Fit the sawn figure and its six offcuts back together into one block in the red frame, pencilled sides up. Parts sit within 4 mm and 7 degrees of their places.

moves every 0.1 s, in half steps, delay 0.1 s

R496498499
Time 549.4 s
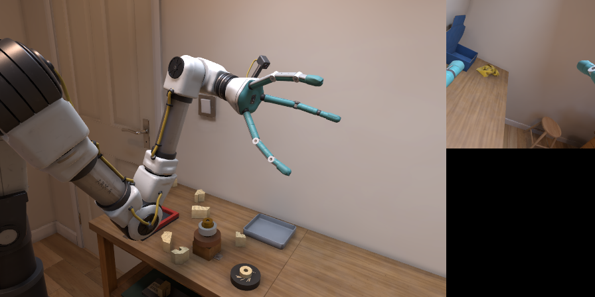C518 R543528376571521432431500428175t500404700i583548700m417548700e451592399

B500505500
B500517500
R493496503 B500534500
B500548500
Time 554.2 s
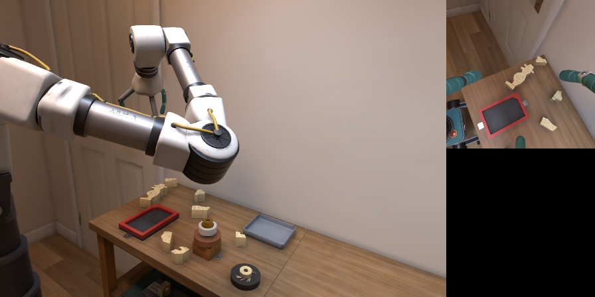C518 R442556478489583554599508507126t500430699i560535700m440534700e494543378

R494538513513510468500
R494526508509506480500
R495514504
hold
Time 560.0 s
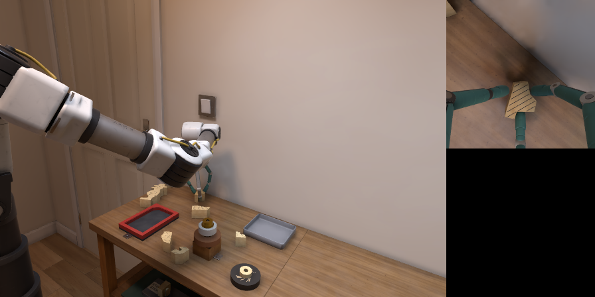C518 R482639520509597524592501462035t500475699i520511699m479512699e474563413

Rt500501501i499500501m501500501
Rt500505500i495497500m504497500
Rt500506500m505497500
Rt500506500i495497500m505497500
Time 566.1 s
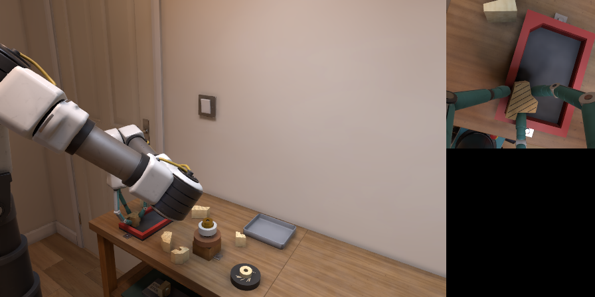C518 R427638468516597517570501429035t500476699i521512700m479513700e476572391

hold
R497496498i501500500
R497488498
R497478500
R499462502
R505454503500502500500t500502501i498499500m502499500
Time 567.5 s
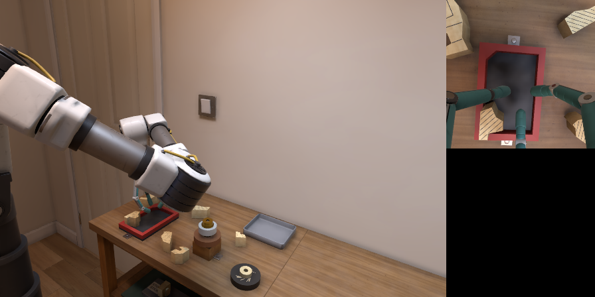C518 R446629473515598509549501413033t500477699i520511700m481511700e481566390

R675498491490576503500
R678498476490578500500
R676496458490580497500e517480473
R671496445489578495500
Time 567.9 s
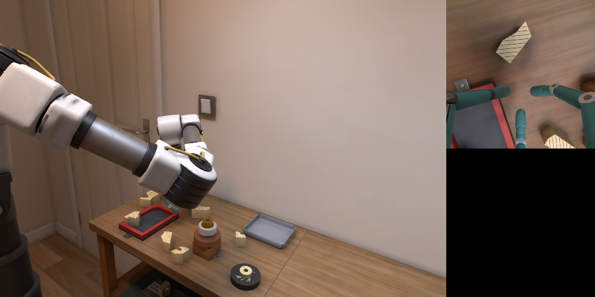C518 R476629472514599497507496400033t500477699i520511700m481511700e484561386

R662496431489576495500
R649498421489572492500
R634496418490566490500
R618498417490558490500
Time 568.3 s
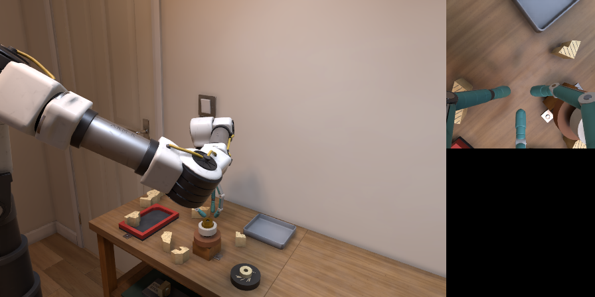C518 R498629463512598487472491404033t500477699i520511700m481511700e486559383

R596504423491548491500
R576508434493540493500
R552512451495528494500
R529514469496518495500
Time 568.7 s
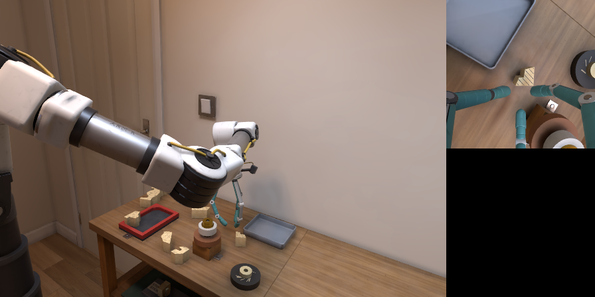C518 R515629451511597479446488416033t500477699i520511700m481511700e488556378

R513510485
hold
R500500497
hold
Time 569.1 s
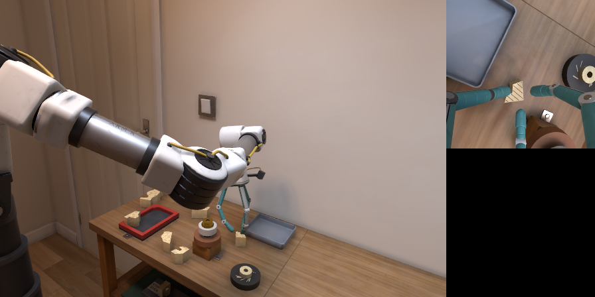C518 R519631447511597476440488421033t500477699i520511700m481511700e488556377

hold
R498506499
R498516499
R498528499
R497538500503500500500t500502500i498499500m502499500
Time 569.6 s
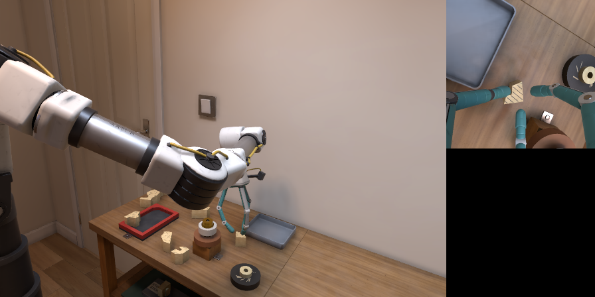C518 R519632446512596476440488421033t500477699i520511700m481511700e488556377

R497538500t500503500i495497499m504497499
R497532500t500507498i491495497m509495497
R497520500t500501500i499499500m501499500
R496510499500500500500i503502501m497502501
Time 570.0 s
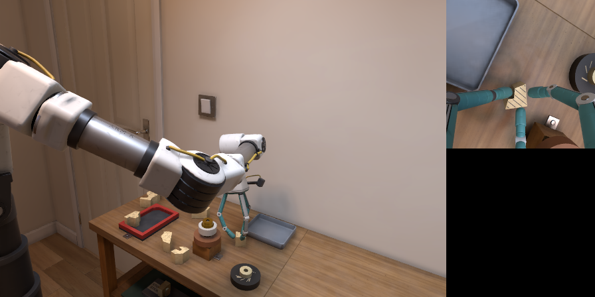C518 R519639446512597477440489421020t500482698i514508698m487508698e487558377

Ri504502501
Rt500502501i499499501m501499501
R497498500t500504500i496498500m503498500
Rt500505500m504498500
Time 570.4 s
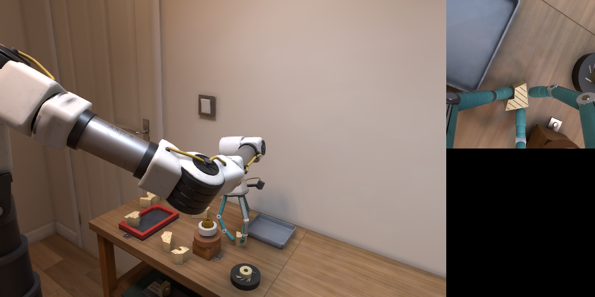C518 R519640446512597477440489421024t500481700i516509700m484509700e487559377

Rt500506500i495497500m504497500
Rt500501500i500499500m504498500
Rt500503498i496497498m504497498
Rt500508497i490494496m509495496
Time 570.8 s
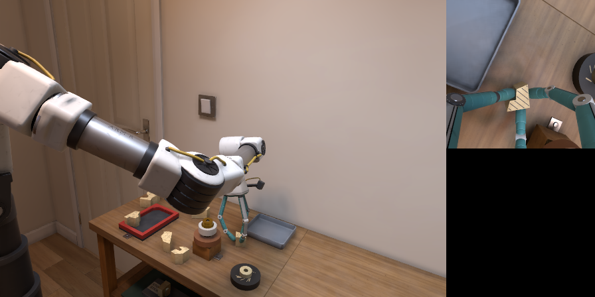C518 R519640447512597477440489421019t500484700i514509700m486508700e487559377

Rm507495496
Ri492495497m507495497
Rt500507498
hold
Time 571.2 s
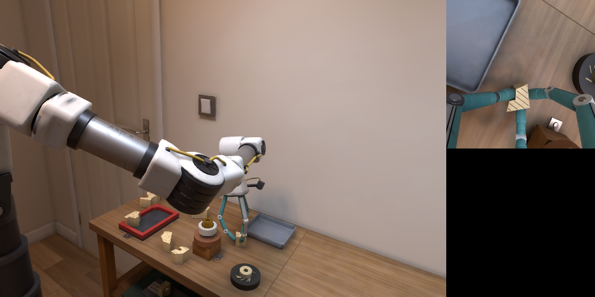C518 R519640446511597477440489421017t500485699i513508699m487508699e487559377

hold
R497486500
R496474499500498500500
R489454505500490503500
R479438509501478506500
R462426520502460511500e509482491
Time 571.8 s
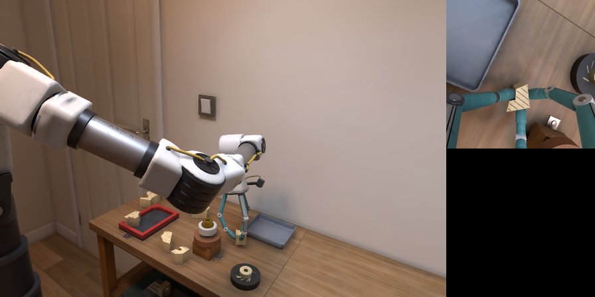C518 R519637447512597477441488420017t500485699i513508699m487508699e487558377

R446422528504440515500
R429430538506420519500
R416446543508402520500
R401466550508388520500
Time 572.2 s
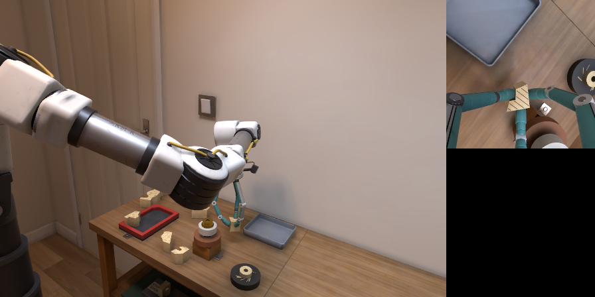C518 R513627451510598482464487408017t500485699i513508699m487508699e489555375

R392480556511376520500
R383490562513366516500
R379494564515358513500
R376496564516354509500
